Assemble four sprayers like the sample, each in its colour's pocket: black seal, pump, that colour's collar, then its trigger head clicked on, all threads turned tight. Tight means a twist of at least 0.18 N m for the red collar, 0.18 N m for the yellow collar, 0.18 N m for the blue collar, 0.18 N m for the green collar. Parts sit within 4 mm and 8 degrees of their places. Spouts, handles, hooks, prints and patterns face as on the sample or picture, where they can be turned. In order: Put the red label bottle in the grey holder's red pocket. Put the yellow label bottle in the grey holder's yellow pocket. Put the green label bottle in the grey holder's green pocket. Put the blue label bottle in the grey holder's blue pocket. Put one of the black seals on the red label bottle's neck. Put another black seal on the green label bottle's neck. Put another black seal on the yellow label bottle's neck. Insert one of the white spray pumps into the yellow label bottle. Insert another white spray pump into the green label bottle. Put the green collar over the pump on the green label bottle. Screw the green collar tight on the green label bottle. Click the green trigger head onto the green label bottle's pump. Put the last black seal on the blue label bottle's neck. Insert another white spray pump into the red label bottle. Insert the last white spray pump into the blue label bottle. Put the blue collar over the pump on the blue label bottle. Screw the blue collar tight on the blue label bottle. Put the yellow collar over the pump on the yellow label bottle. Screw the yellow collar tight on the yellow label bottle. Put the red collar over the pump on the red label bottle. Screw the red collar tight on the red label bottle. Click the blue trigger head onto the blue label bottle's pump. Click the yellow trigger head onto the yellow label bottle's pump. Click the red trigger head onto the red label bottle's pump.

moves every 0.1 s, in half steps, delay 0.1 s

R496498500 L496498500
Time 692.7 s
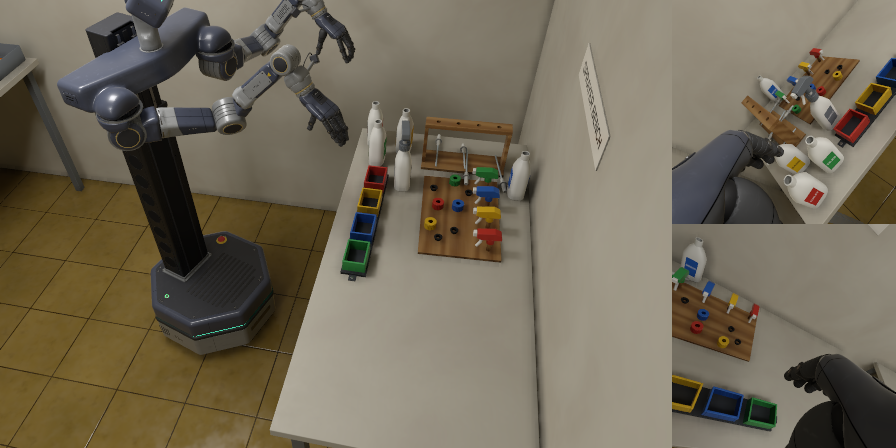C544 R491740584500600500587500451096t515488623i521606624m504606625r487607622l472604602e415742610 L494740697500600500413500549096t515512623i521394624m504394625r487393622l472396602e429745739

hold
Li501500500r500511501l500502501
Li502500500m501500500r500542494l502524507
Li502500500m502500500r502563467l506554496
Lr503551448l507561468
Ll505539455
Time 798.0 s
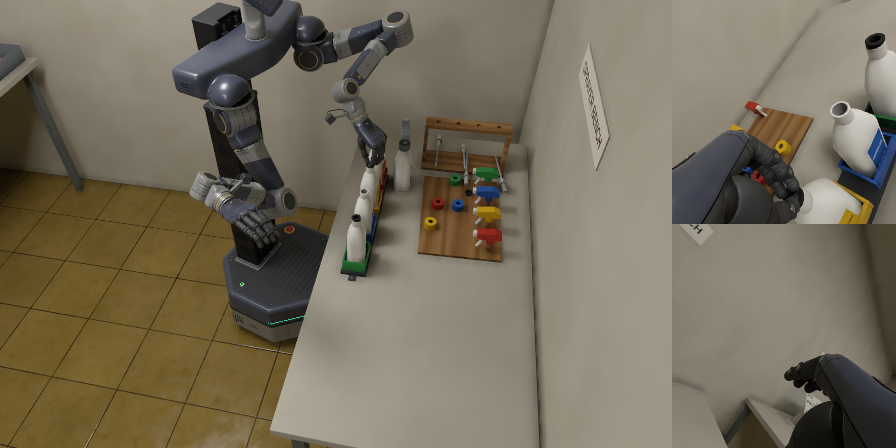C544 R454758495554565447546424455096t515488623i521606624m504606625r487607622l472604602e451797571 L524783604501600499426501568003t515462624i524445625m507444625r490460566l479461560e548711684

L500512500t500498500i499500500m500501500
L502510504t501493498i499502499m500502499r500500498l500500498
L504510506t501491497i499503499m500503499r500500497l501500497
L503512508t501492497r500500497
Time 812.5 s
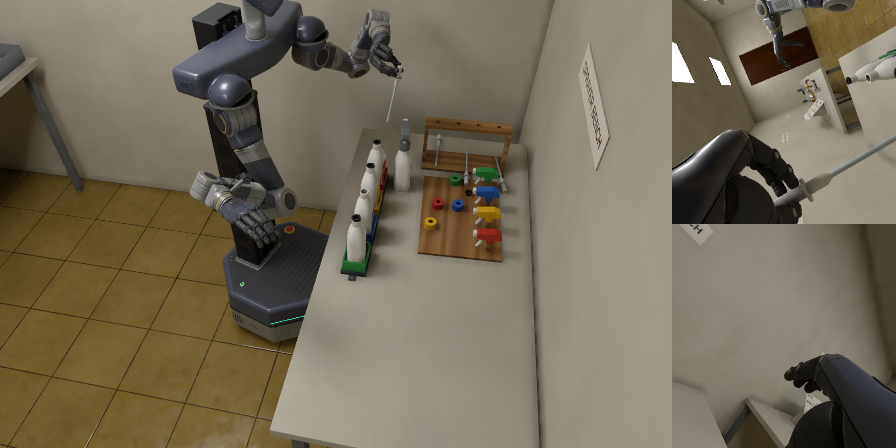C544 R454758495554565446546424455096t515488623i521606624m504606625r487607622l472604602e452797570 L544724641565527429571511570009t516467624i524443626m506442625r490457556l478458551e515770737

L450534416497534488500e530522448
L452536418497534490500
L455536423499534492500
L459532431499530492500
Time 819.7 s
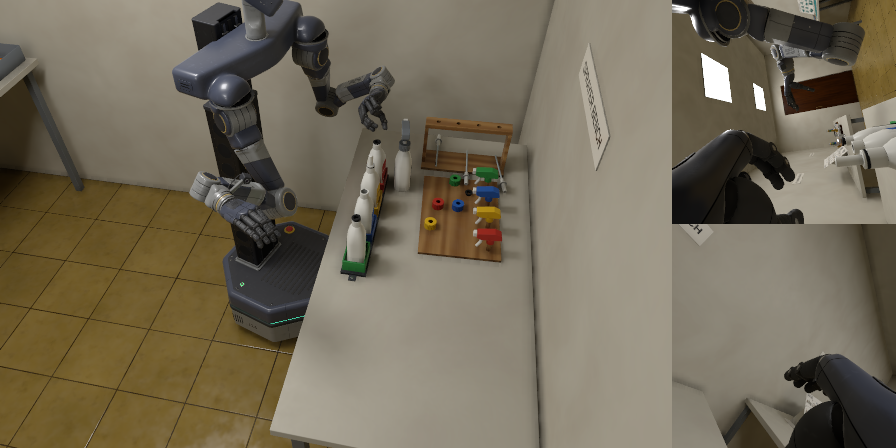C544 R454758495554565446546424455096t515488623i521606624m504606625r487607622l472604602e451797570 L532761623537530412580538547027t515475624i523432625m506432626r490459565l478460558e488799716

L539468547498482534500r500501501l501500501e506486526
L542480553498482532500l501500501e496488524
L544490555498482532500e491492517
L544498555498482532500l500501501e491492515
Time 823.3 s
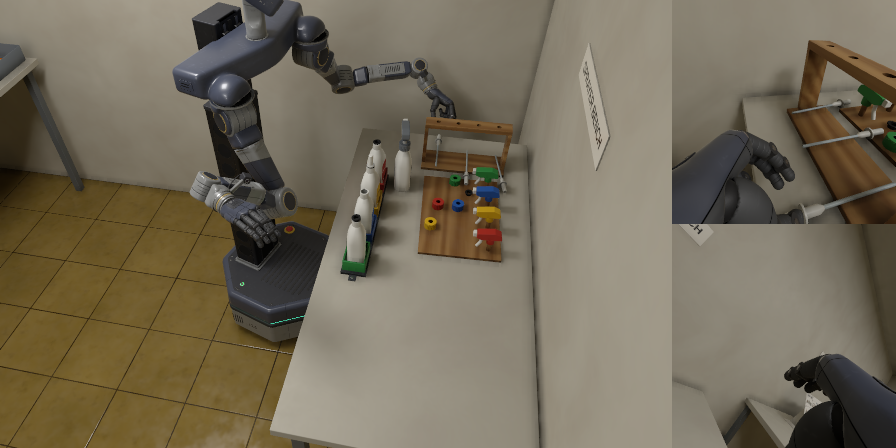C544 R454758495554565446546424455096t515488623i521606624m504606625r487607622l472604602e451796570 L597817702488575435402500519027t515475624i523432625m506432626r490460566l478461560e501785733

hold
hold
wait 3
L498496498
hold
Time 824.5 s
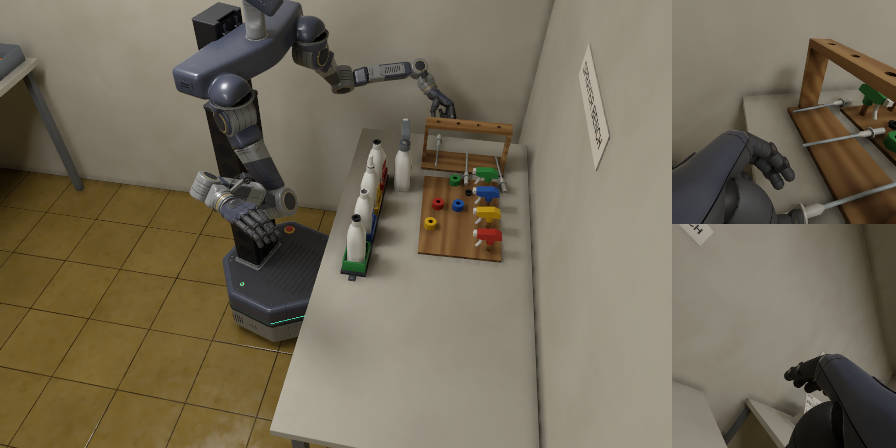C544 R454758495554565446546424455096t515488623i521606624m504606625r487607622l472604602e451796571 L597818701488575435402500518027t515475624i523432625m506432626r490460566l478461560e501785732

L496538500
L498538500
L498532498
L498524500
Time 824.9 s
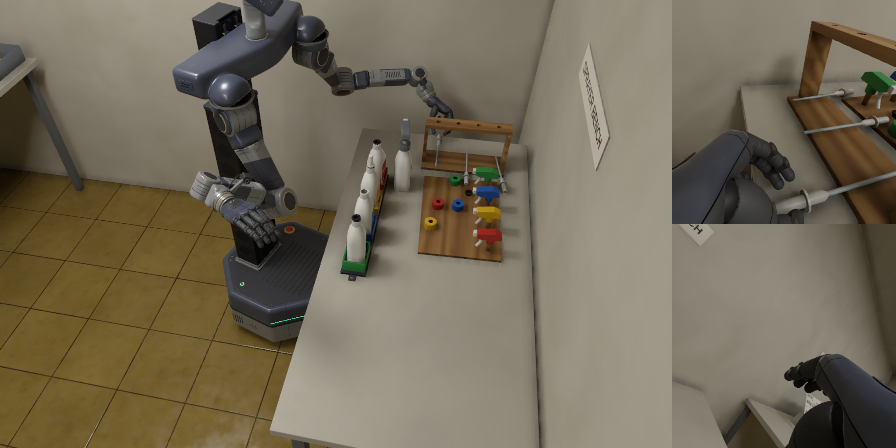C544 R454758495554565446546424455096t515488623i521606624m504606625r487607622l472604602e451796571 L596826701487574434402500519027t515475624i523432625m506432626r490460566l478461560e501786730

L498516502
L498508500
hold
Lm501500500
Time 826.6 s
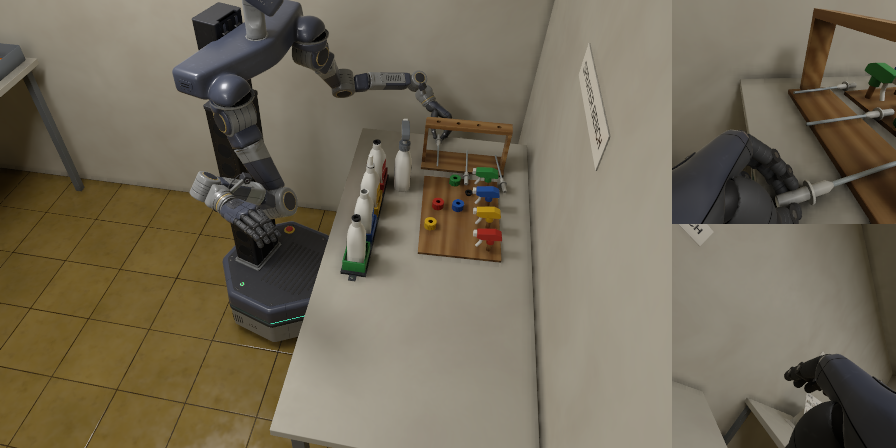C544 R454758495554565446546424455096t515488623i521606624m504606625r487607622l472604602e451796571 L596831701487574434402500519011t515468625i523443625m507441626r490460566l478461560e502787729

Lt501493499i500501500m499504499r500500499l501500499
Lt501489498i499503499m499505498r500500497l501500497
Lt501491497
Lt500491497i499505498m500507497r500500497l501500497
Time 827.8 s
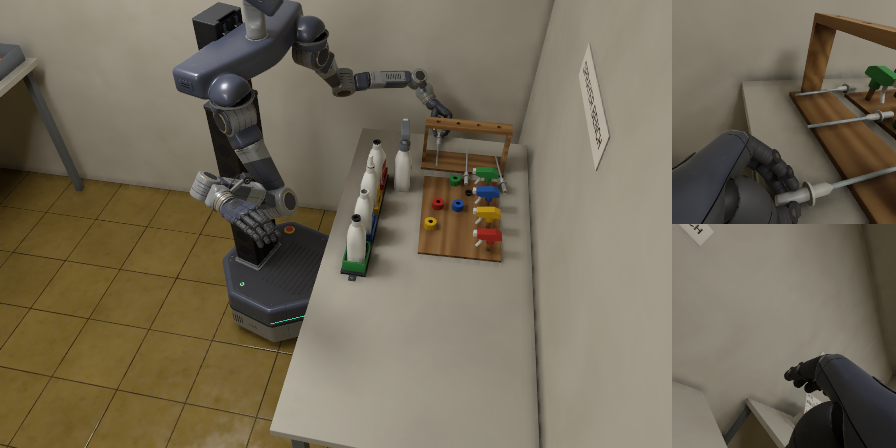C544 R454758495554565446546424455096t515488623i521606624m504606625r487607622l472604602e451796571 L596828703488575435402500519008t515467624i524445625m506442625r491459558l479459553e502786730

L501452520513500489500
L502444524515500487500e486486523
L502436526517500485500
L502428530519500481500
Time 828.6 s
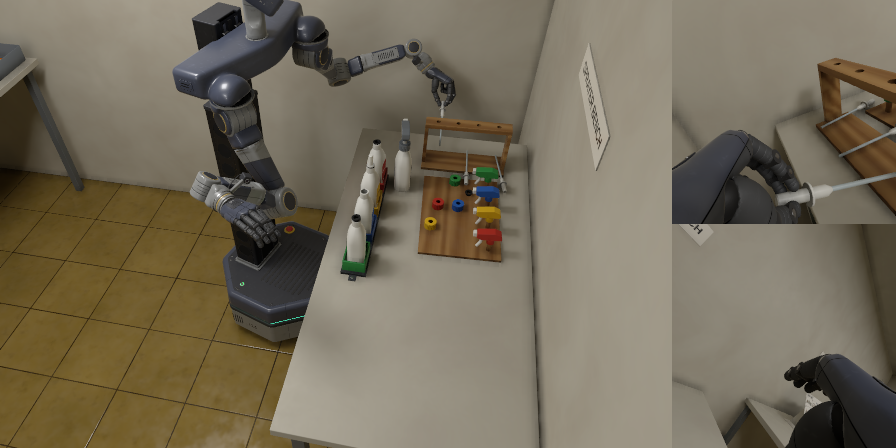C544 R454758495554565446546424455096t515488623i521606624m504606625r487607622l472604602e451797571 L599802715506590456404517522007t515466624i524445625m506442626r490459558l479459553e497780739

L498392524524504476500e500464528
L497390514524504478500e504462526
L494390502524506478500e506462524
L491392487522508477500
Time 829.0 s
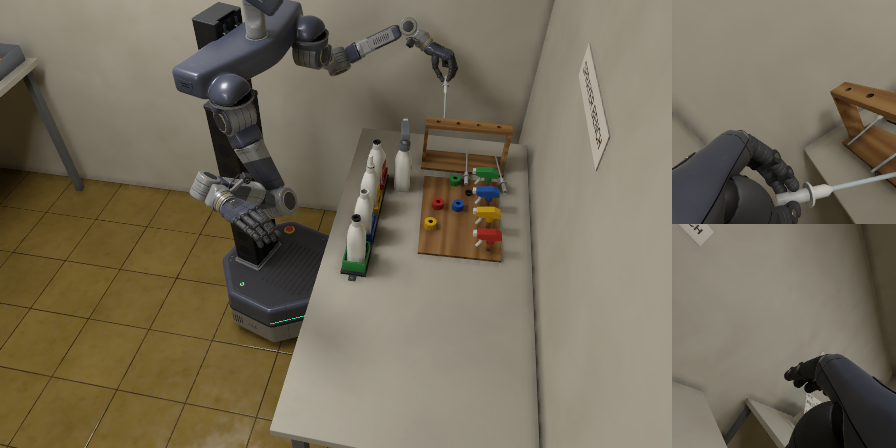C544 R454758495554565446546424455096t515488623i521606624m504606625r487607622l472604602e451796571 L600775721524594476410530530007t515466624i524445625m506442626r490459558l479459553e496772745

L486398467520508477500e520480505
L482406447520508477500e524486500
L477422426519508479500
L472436414519510481500
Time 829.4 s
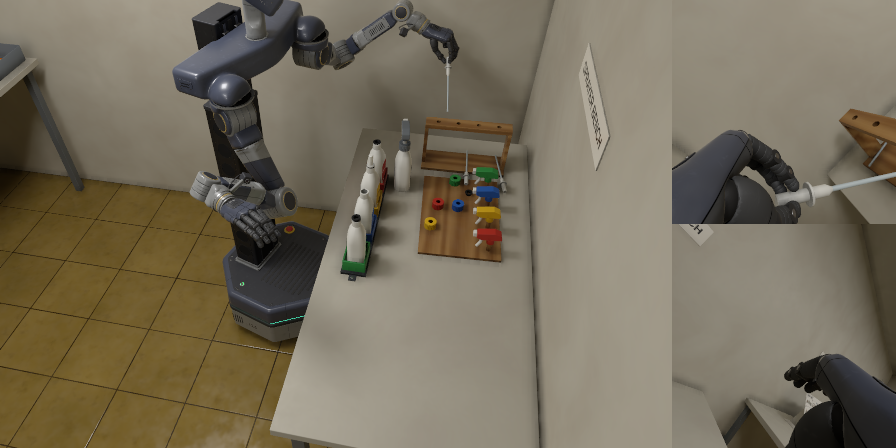C544 R454758495554565446546424455096t515488623i521606624m504606625r487607622l472604602e451797571 L597754713539592489418539541007t515466624i524445625m506442626r490459558l479459553e500767748

L471452404519512481500
L469464398517512481500e528482496
L469476394517512481500e533482492
L469484394517514483500e539482489
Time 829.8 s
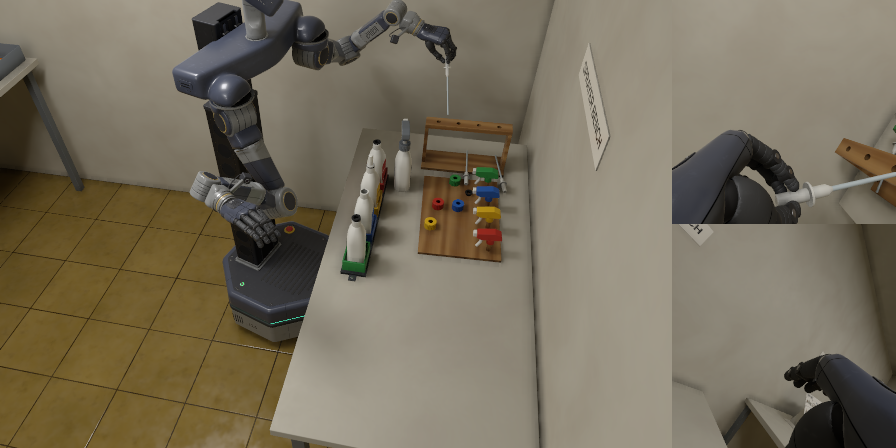C544 R454758495554565446546424455096t515488623i521606624m504606625r487607622l472604602e452797571 L592744691551586499428543554007t515466624i524445625m506442626r490459558l479459553e505763748

L469488394515514483500e545482481
L467492395515516483500e550482475
L463496395515516485500e556480470
L459496397515516487500e561474464
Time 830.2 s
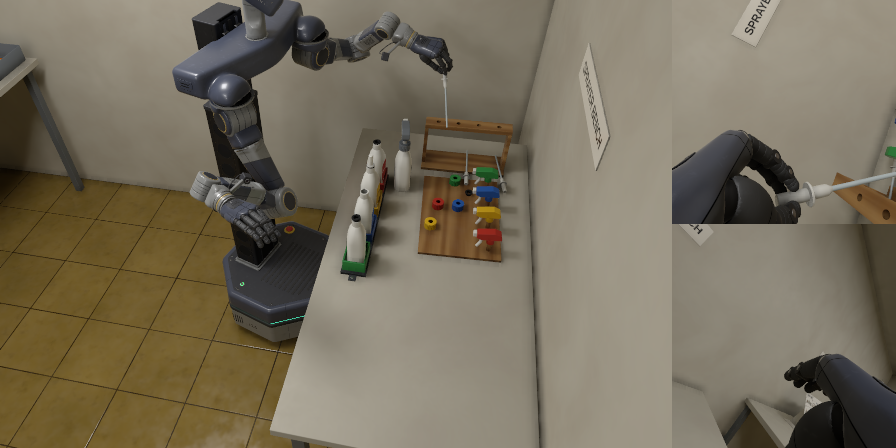C544 R454758495554565446546424455096t515488623i521606624m504606625r487607622l472604602e451796571 L586742668561579503440544567007t515466624i524445625m506442626r490459558l479459553e515758744

L455494399513518487500e561470458
L451496400513518487500e564468448
L447498402513518487500e562466444
L444496404513520489500
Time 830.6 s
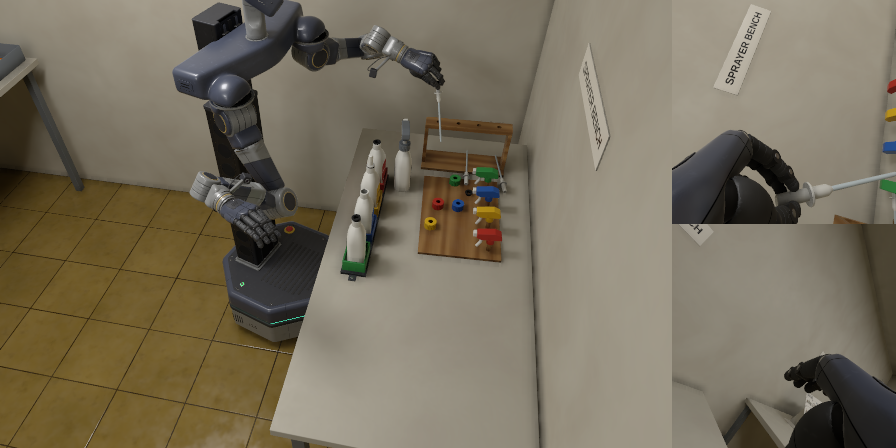C544 R454758495554565446546424455096t515488623i521606624m504606625r487607622l472604602e452797570 L578741648568573503452542577007t515466624i524445625m506442626r490459558l479459553e529752735

L442496408513520491500
L440496410513520491500
L438496410513522491500e548458417
L438496412513522491500e538454408
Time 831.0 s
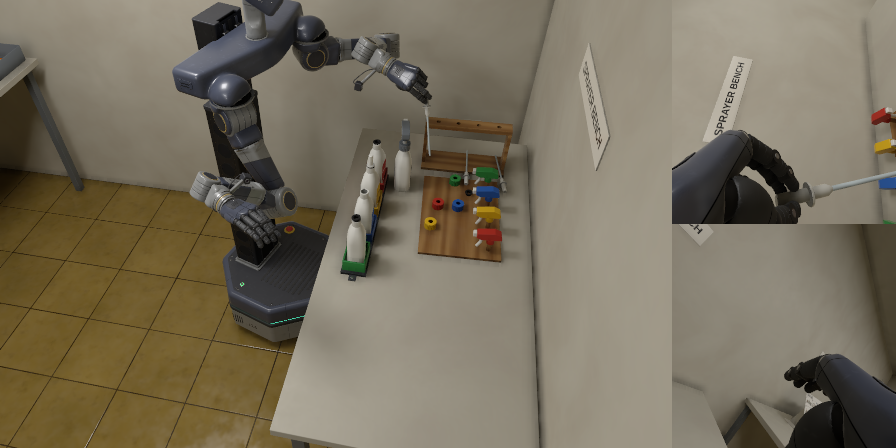C544 R454758495554565446546424455096t515488623i521606624m504606625r487607622l472604602e451796571 L564740624575566499470536589007t515466624i524445625m506442626r490459558l479459553e542744719

L436496411513522493500e533460406
L434494413511524493500e522464407
L434496413510524495500e514468407
L436496413510524495500e507472404
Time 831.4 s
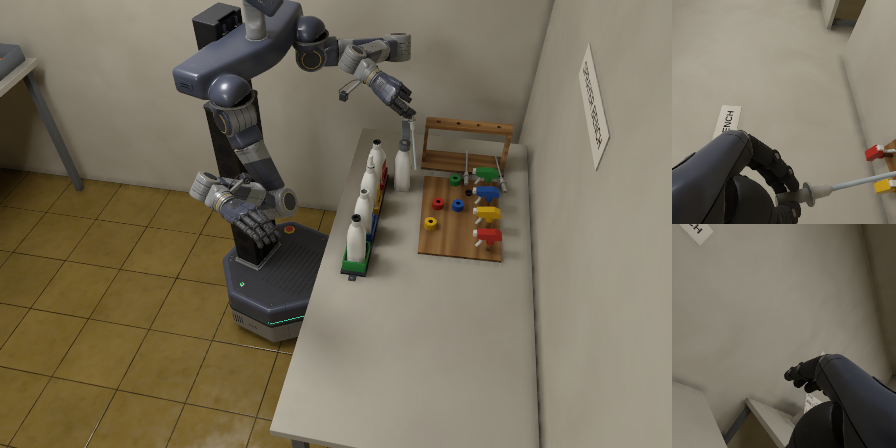C544 R454758495554565446546424455096t515488623i521606624m504606625r487607622l472604602e451796570 L550739603578562491488528595007t515466624i524445625m506442626r490459558l479459553e550734698

L436496415512526495500e498476410
L436496415512526497500e494476415
L436494413510528497500t499493498m500506497r499499500e488480419
L436494415510528497500t499493499e483482423
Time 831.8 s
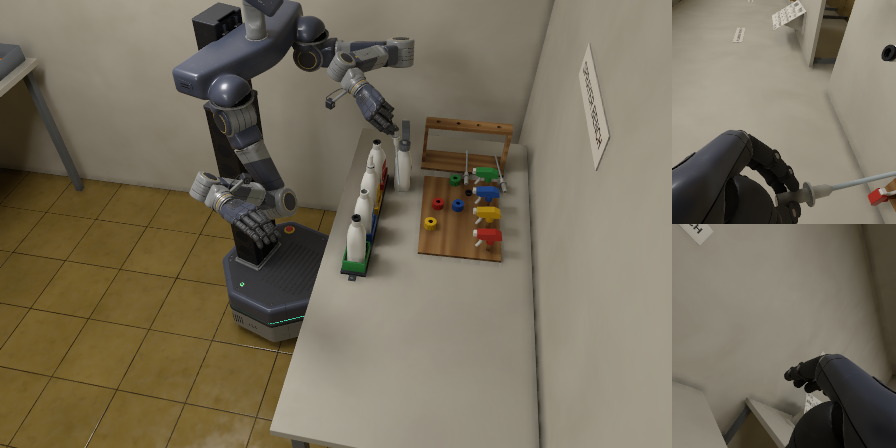C544 R454758495554565446546424455096t515488623i521606624m504606625r487607622l472604602e451796571 L537738583577561482507519598007t515466624i524445625m506442626r490459558l479459553e550728677

L438496415512528497500e479482426
L438496415510528497500t500491498r500499499l500499499e473486426
L438496417510530499500t500490497r500499498e472490434
L441494420510530499500
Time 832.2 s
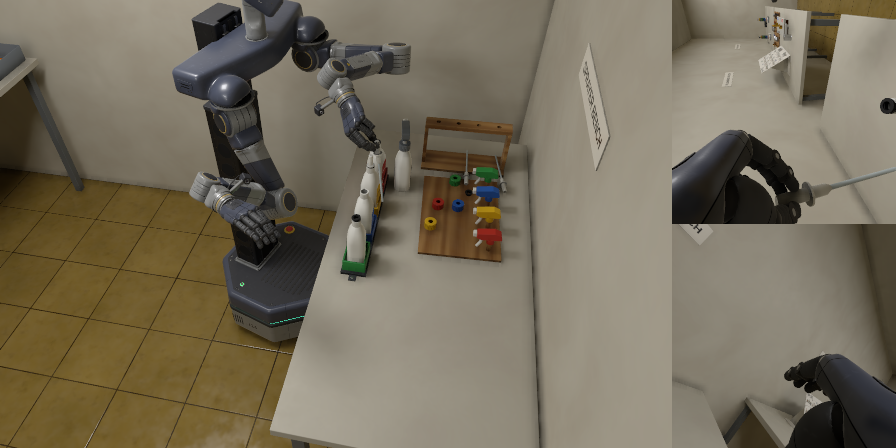C544 R454758495554565446546424455096t515488623i521606624m504606625r487607622l472604602e451797570 L523738563574561472528509595007t515467625i524445625m507443625r490458558l478459552e545724660

L449496428510526499500i499502499l500500499
L456498441508522499500r500499499
L465498455506518500500
L476498468504514500500
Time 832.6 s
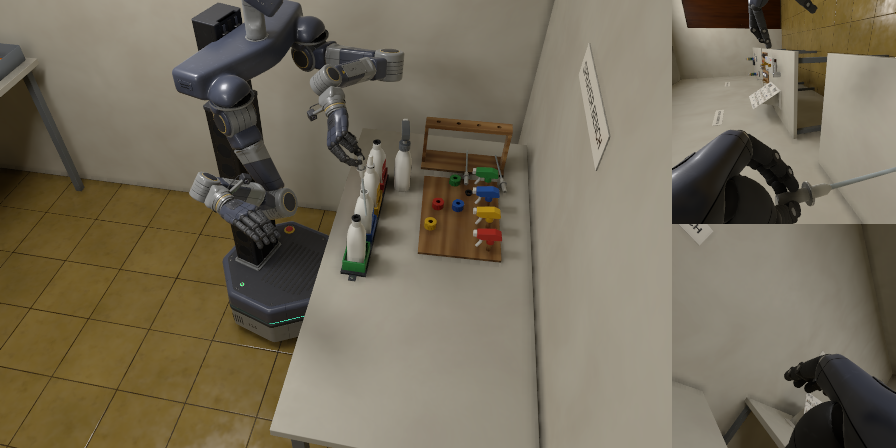C544 R454758495554565447546424455096t515488623i521606624m504606625r487607622l472604602e451797570 L512737547569563464545501589007t515466625i523445625m507443625r490457556l478459551e538722647

L487500485t500492498i500502500
Lt500494498i500501500m499505498r500501501l501500501
hold
hold
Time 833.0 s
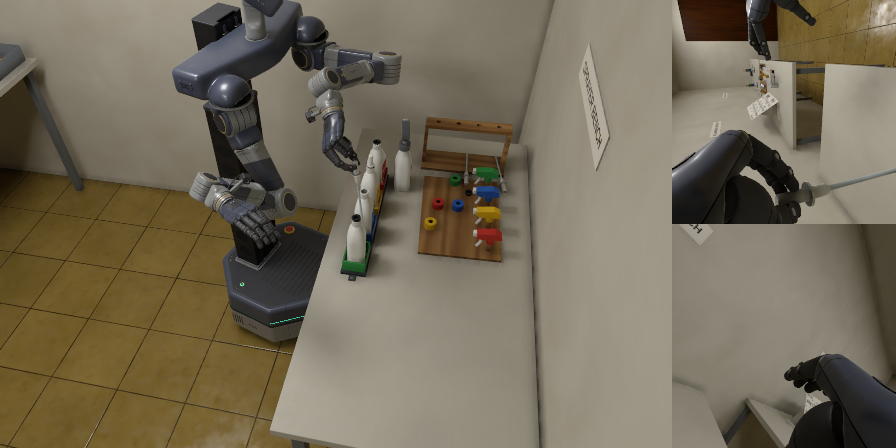C544 R454758495554565447546424455096t515488623i521606624m504606625r487607622l472604602e451797570 L509737543567564462549500587007t515466625i524445625m507443625r490457556l478459551e536722643

Lr500500501l500500501
hold
L500498506
hold
hold
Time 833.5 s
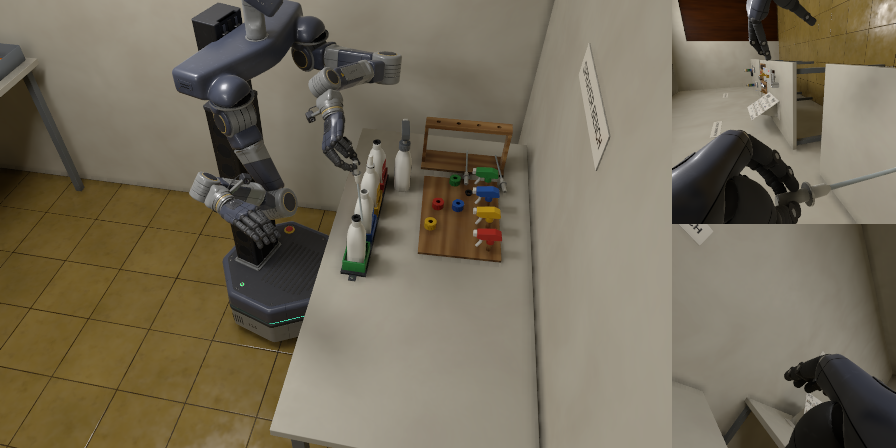C544 R454758495554565447546424455096t515488623i521606624m504606625r487607622l472604602e451797570 L509737544567564462549500587007t515467624i523445625m506443625r490458558l478459553e536722643

hold
L500500502504500502500
L500500502508500505500e498494498
L500500502508500507500
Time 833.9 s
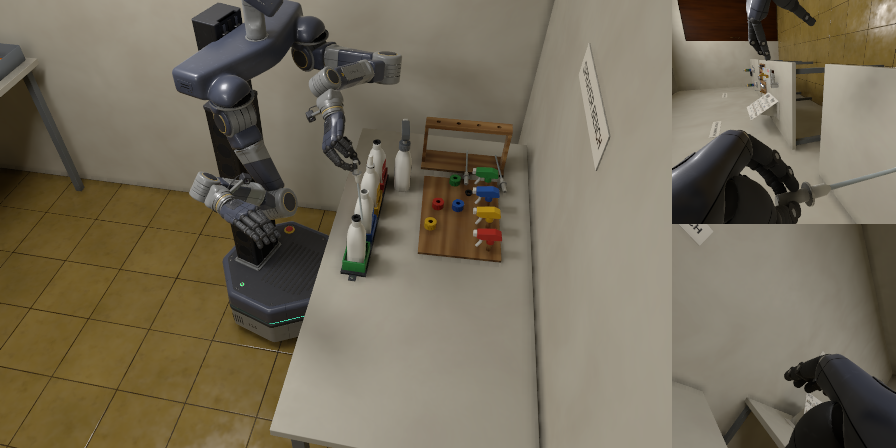C544 R454758495554565447546424455096t515488623i521606624m504606625r487607622l472604602e451797570 L509738544566565463549500587007t515467624i523445625m506443625r490458558l478459553e536722643

L500500502506500506500
L500500502506500506500
L500500502508500507500
L500500502508500505500
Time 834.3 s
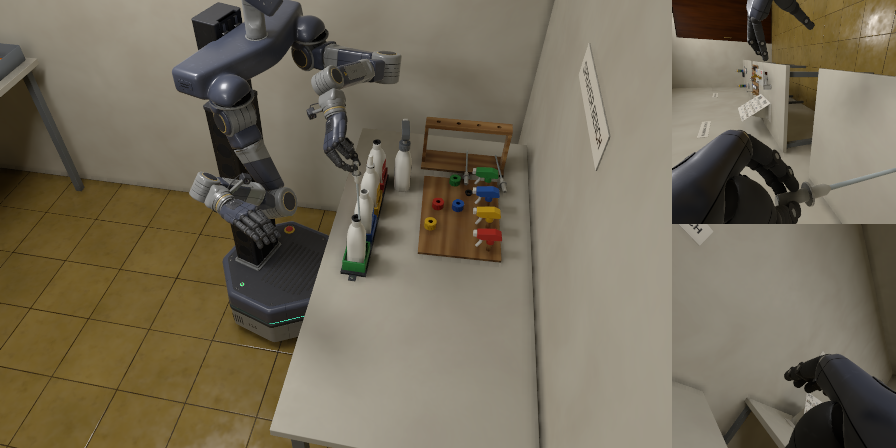C544 R454758495554565447546424455096t515488623i521606624m504606625r487607622l472604602e451796571 L509738544563570466550498587007t515467624i523445625m506443625r490458558l478459553e536722642

L500500502506500504500
hold
hold
L500498504500500500500
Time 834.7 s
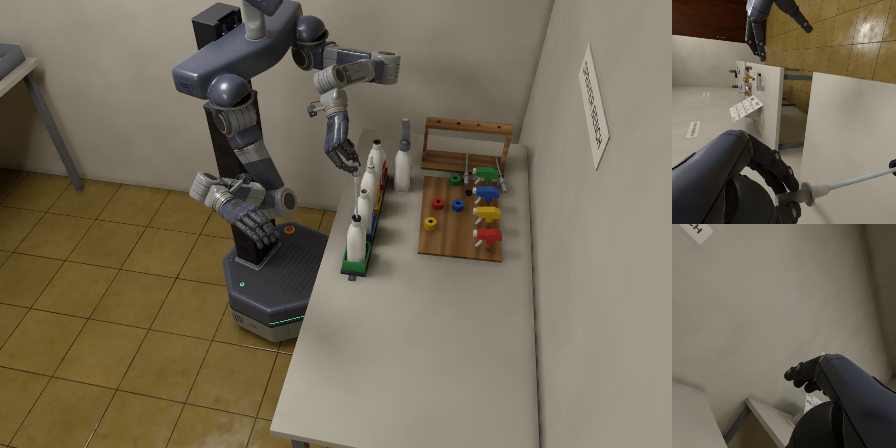C544 R454758495554565447546424455096t515488623i521606624m504606625r487607622l472604602e451796571 L510739543561573469550495587007t515467624i523445625m506443625r490458558l478459553e535721641

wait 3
L500500502
L500504502
L498508504
L498512504
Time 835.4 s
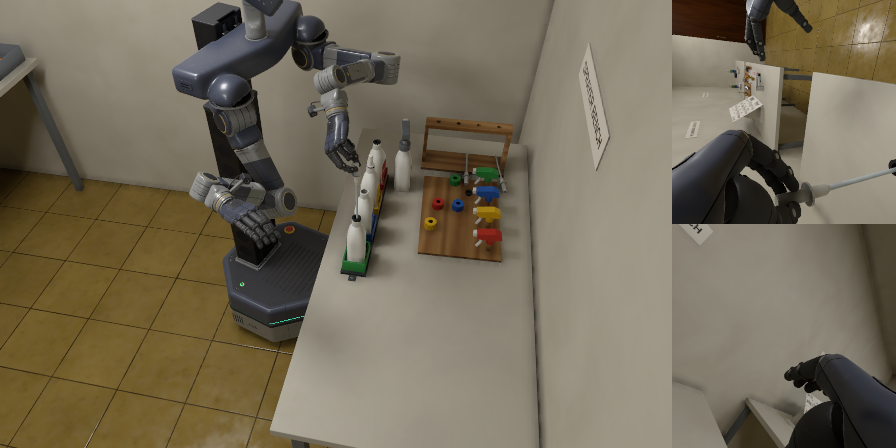C544 R454758495554565447546424455096t515488623i521606624m504606625r487607622l472604602e451796571 L510739543560573469550495587007t515467624i523445625m506443625r490458558l478459553e535722641

L500514504
L500514504
L500514504t499493498m500504498
hold
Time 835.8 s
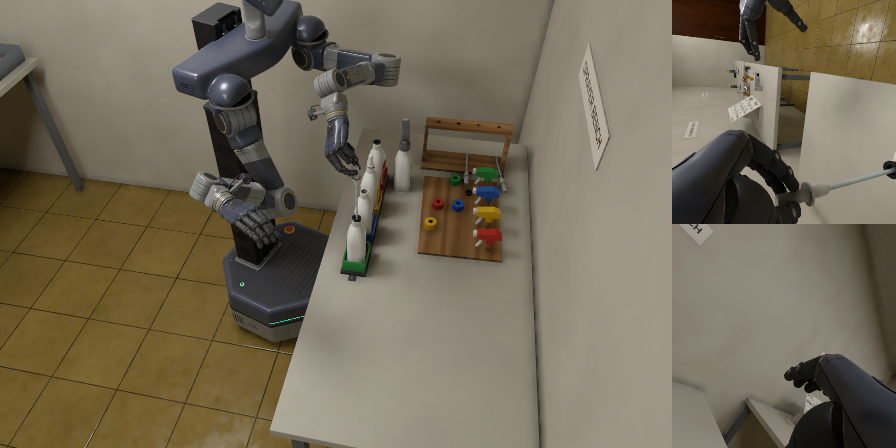C544 R454758495554565447546424455096t515488623i521606624m504606625r487607622l472604602e451796571 L510742544560574469550495587007t515467624i523445625m506443625r490458558l478459553e535723642

hold
L498498502
hold
hold
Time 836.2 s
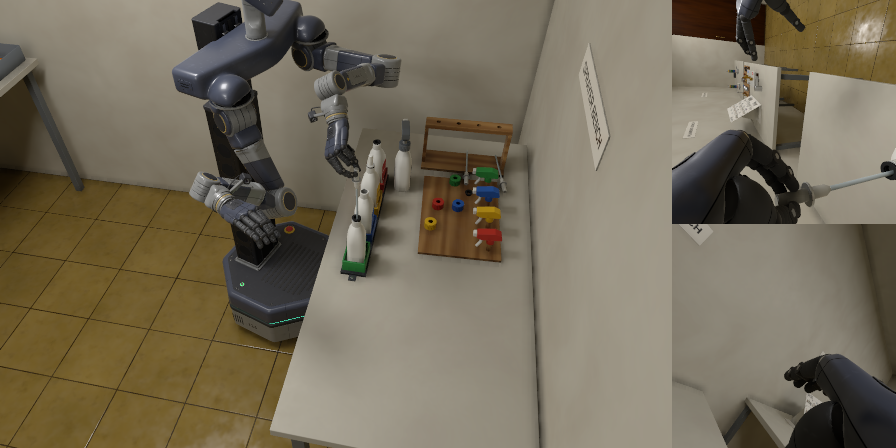C544 R454758495554565447546424455096t515488623i521606624m504606625r487607622l472604602e451796571 L510743543560573469550495587007t514467624i523445625m506443625r490458558l478459553e535724642

hold
L500514504500500502500t499490497i499503499m500505498e504506504
L500532504500500504500t499489497m500506498r500500499l500500499e507516509
L500548504r500500498e509526511
L500560504r500499498
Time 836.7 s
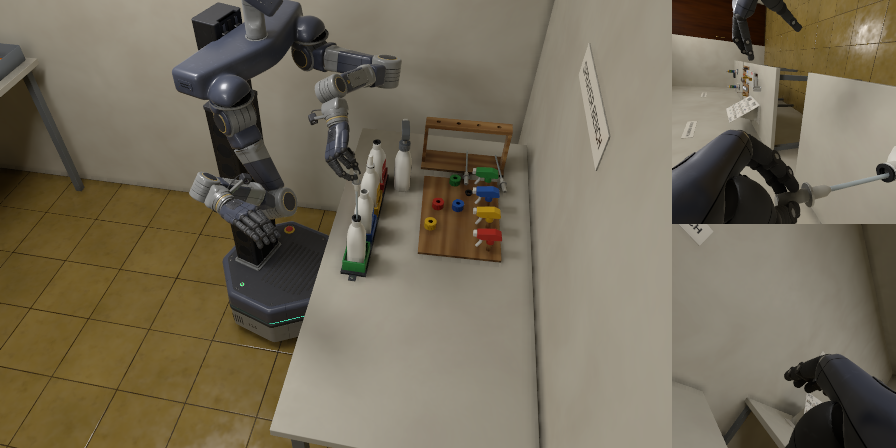C544 R454758495554565447546424455096t515488623i521606624m504606625r487607622l472604602e451796571 L510747543559574469550496587007t514466624i523446625m506442625r490458558l478459552e536726643

L500568502t500490497
L498570502
L498562504
L500554504498500500500e503528508
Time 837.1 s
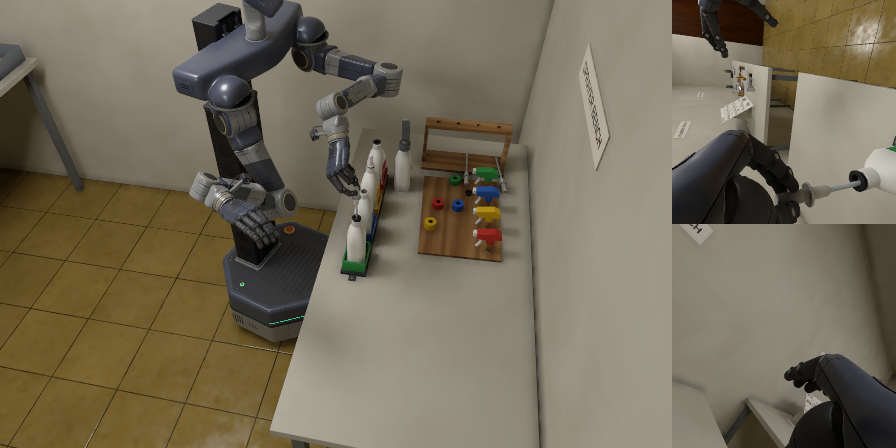C544 R454758495554565447546424455096t515488623i521606624m504606625r487607622l472604602e452797570 L510762543559575469550496587007t514466624i523445625m507442626r490457556l478459552e537734644

L500548504e502522506
L498542504
L498536502
L500532502
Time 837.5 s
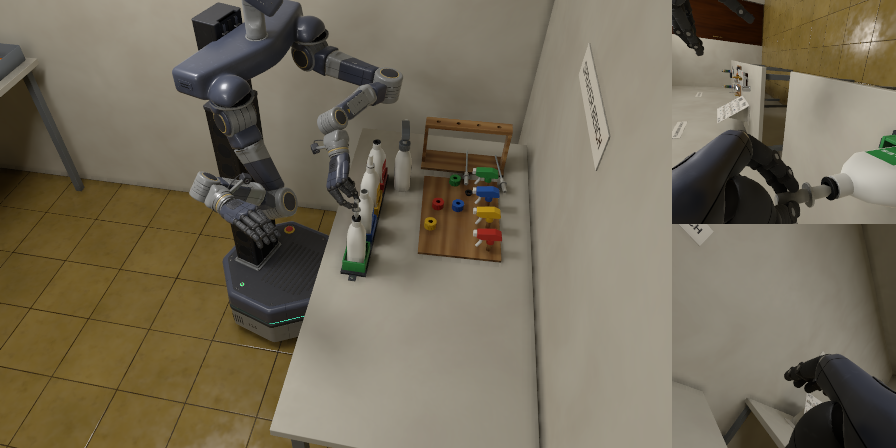C544 R454758495554565447546424455096t515488623i521606624m504606625r487607622l472604602e451796571 L509773544559574469550497587007t514466624i523445625m507442626r490457556l478459552e537740645

L500526504
L500520504
L498518504
L498518504
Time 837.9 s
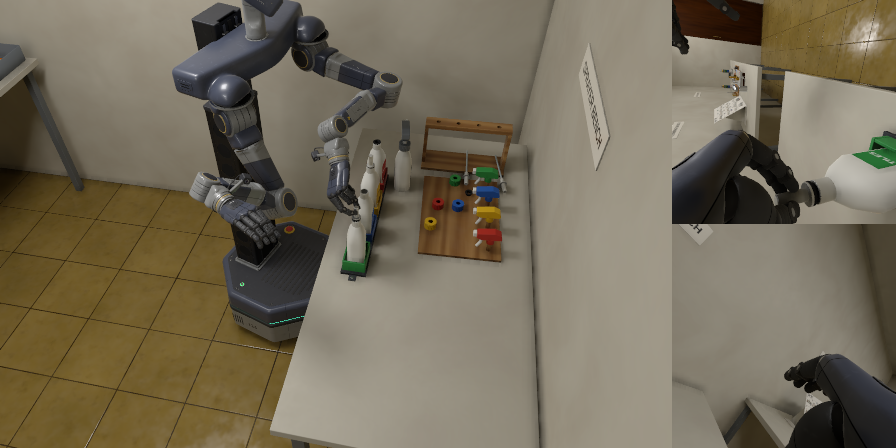C544 R454758495554565447546424455096t515488623i521606624m504606625r487607622l472604602e451796571 L510779543559574469550497587007t514466624i523446625m507442626r490457556l478459552e537743645

L500516502t503488496i500503499m499508496l500499499
L502512502t504486496m499509496
hold
L500508504t504486496m500510496
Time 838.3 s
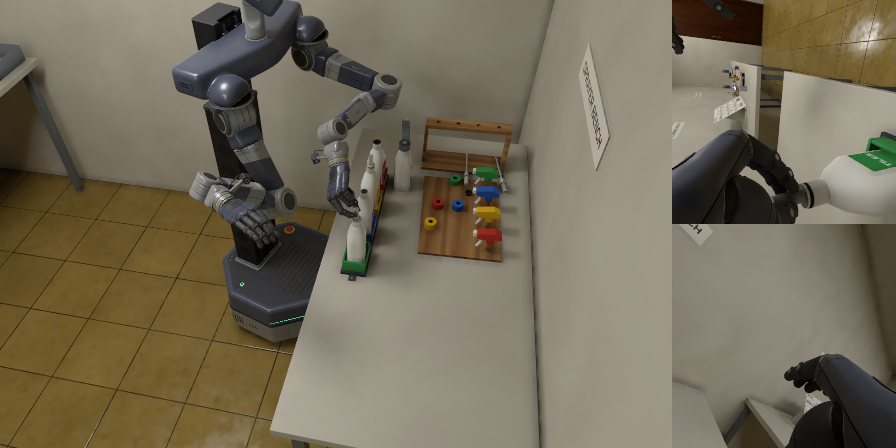C544 R454758495554565447546424455096t515488623i521606624m504606625r487607622l472604602e451796571 L509781543559574468550497587005t512465624i523448624m506442626r490457556l478458551e537745646

Lm500510495
hold
Lt503490497m499508496
L500506504t501496499i500501500m500503499
L500504504t500501500i500499500m500499500
L500502502t500502500i500497500m500498500
L500498504t500503500i500496500m500497500
L494488506t500504500i500495500m500496500
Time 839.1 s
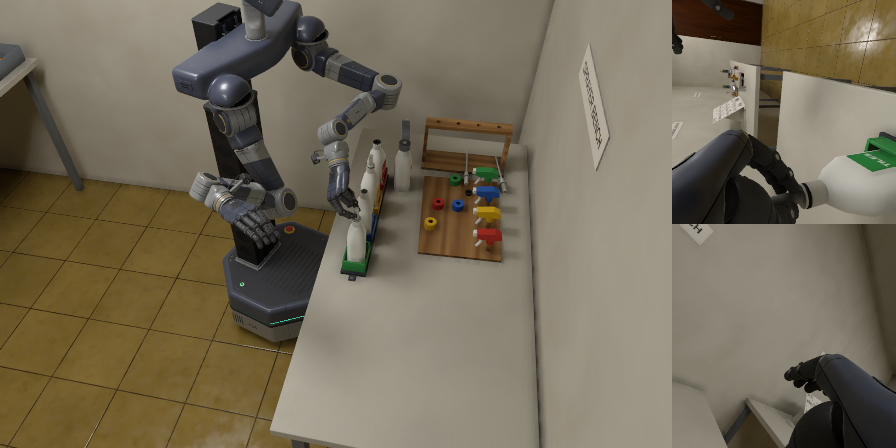C544 R454758495554565447546424455096t515488623i521606624m504606625r487607622l472604602e451796571 L509781543559574469550497587008t512467624i523447624m507440626r490457556l478458551e537745646

L487478509t501507500i500490501m500493500r500502503l501502503
L481470507t502505500i501490501r500501503l501503505e499480492
L480464501m500497500r500502506l500501503e495474486
L485462483500496500500i500496500r500501504l501502503
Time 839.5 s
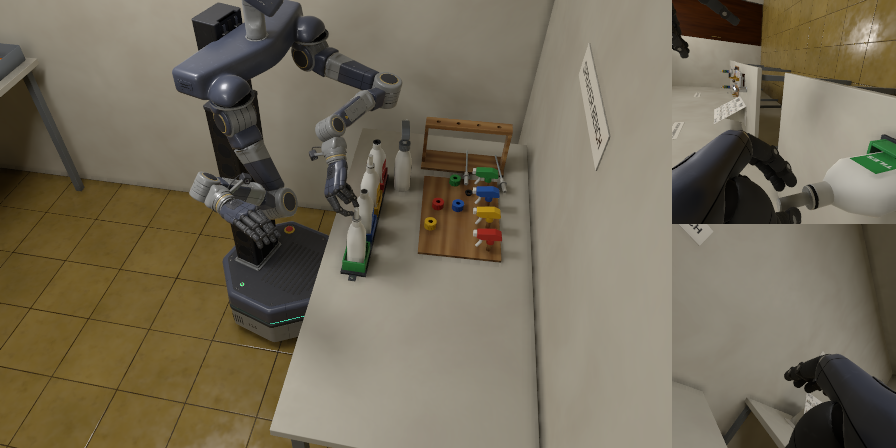C544 R454758495554565446546424455096t515488623i521606624m504606625r487607622l472604602e451796571 L507777544559574469550497587022t513473624i523437625m507434626r490458558l478460553e537743645

L499462462500492500500t501500500i500498500l501501504
L508470444r500500502
L516482439500500500500r500500502l500499503
L522506449500504500500r500500502l500500501
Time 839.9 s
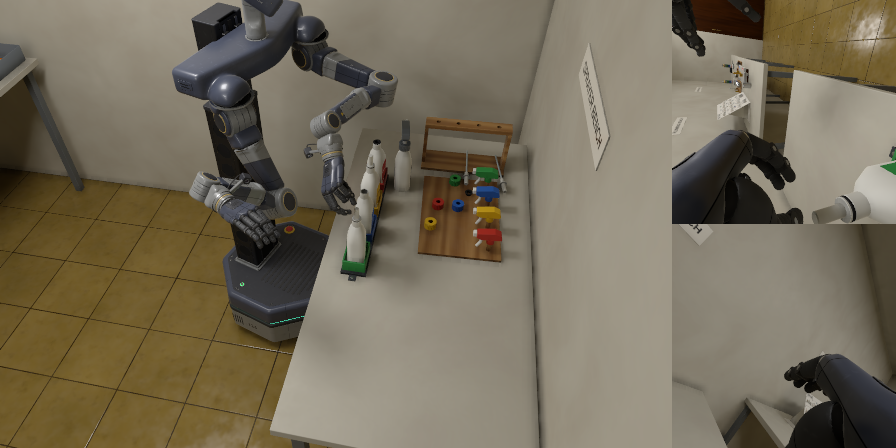C544 R454758495554565446546424455096t515488623i521606624m504606625r487607622l472604602e451796571 L507770536560574471547497588025t514473624i524433625m507433626r490459563l479461558e532738638

L522528465498508500500r500500502l500500501
L518530475498506500500
L513522483r500501501
L505512490
